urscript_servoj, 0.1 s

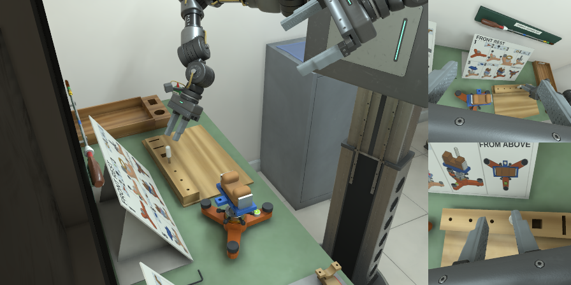R joints 65 83 -110 128 -13 -45 -75, 413 -449 159, 59 -4 -80, -7 -100 0, 32. L joints 113 32 -70 129 -67 -8 -12, 482 26 590, 51 -65 -56, -57 -74 34, 110. Torso joints 919. Base. Camera 1062 406 843, -58 -59 -56, -71 71 -2
servoj([1.1409, 1.4475, -1.9145, 2.2290, -0.2346, -0.7937, -1.3090]) # right
rq_move(180) # right
servoj([1.9734, 0.5579, -1.2179, 2.2492, -1.1646, -0.1459, -0.2017]) # left
rq_move(0) # left
set_torso([0.919])
set_base([0.000, 0.000, 0.0000])

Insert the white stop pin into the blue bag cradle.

servoj([1.1030, 1.4399, -1.9256, 2.1857, -0.1771, -0.8063, -1.3042]) # right
servoj([1.9721, 0.5590, -1.2181, 2.2479, -1.1639, -0.1458, -0.2043]) # left
set_base([0.000, 0.000, -0.0001])
